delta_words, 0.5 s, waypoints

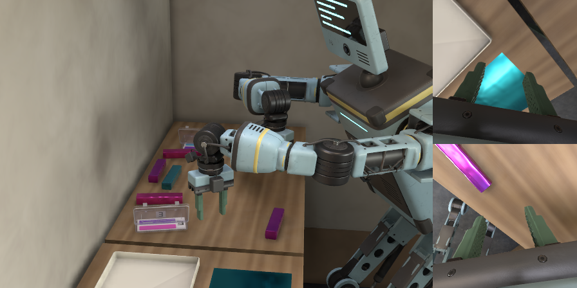R 177 790 1825, 0 100 1, -76 -1 65, 55. L -15 790 1510, 1 100 -1, 90 0 44, 55. Base. Camera 950, 0 37 93, 100 0 0

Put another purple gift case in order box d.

R left 2 down 91 near 114 ccw 26 L down 1 tipaway 0
